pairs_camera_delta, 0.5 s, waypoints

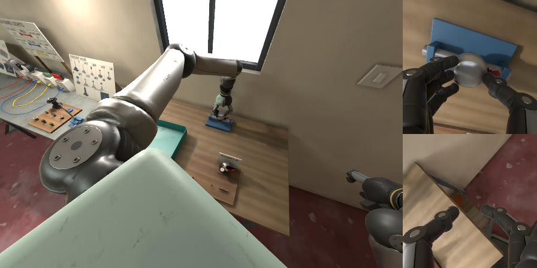R 499 171 426, 38 16 91, 45 83 -34, 30, tips 0 -25 145, 23 103 129, 0 23 147, -23 98 133. L 128 -130 855, -1 60 80, 99 14 -9, 39, tips 0 26 144, 23 -24 146, 0 -30 147, -23 -23 146. Base. Head 42 52. Camera 697, 0 -61 -79

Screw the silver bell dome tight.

R: position x=+0 y=-1 z=+0 grip=-1 thumb thumb_x=+0 thumb_y=+1 thumb_z=+0 index index_x=+0 index_y=+0 index_z=+0 middle middle_x=+0 middle_y=-1 middle_z=+0 ring ring_x=+0 ring_y=+4 ring_z=-4 | L: position x=+0 y=+0 z=+3 rotation rx=-0.3 ry=+24.7 rz=+32.6 grip=+2 thumb thumb_x=+0 thumb_y=+1 thumb_z=+0 index index_x=+0 index_y=-1 index_z=+0 middle middle_x=+0 middle_y=+0 middle_z=+0 ring ring_x=+0 ring_y=-1 ring_z=+0 | base forward=+0 left=+1 turn_left=+0.0 | head pan=-0.1 tilt=+0.0
